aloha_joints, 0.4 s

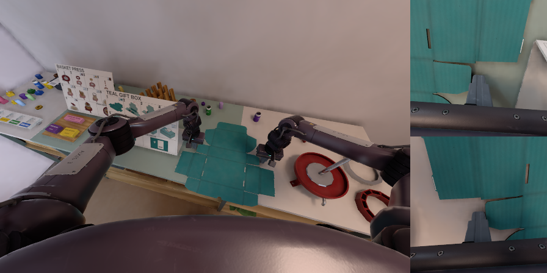R joints 62 57 -88 91 -68 -15 135, 449 -310 25, 0 0 -100, 25 97 0, 0. L joints 68 10 -90 54 -74 -15 117, 541 58 24, -1 1 -100, 26 97 0, 0. Torso joints 799. Base. Head 0 54. Camera 130 -2 699, 58 0 -81, 0 -100 0
[1.195, 0.172, -1.575, 0.943, -1.296, -0.260, 2.046, 0.00, 1.087, 0.995, -1.539, 1.581, -1.188, -0.263, 2.359, 0.00, 0.799, 0.000, 0.000, 0.000, -0.001, 0.947]

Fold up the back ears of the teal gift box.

[1.189, 0.174, -1.579, 0.939, -1.286, -0.260, 2.039, 0.00, 1.084, 0.995, -1.545, 1.573, -1.173, -0.262, 2.349, 0.00, 0.799, 0.000, 0.000, 0.000, -0.003, 0.945]
